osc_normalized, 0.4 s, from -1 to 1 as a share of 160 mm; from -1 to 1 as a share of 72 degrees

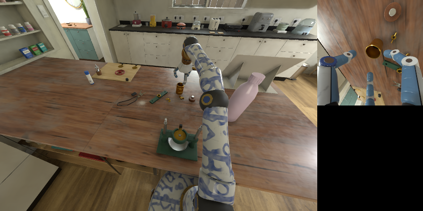R 713 130 144, 32 2 -95, -67 71 -22, 74, tips 0 -45 146, 39 22 147, -39 22 147. Base. Head 11 46. Camera 20 169 556, 69 13 -72, 19 -98 0

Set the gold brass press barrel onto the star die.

[0.002, -0.003, -0.002, 0.000, 0.000, 0.000, -0.04, 0.000, 0.000, 0.000, 0.000, 0.000, 0.000, 0.000, 0.000, 0.000, 0.010, -0.314, -0.002, 0.000, 0.000]
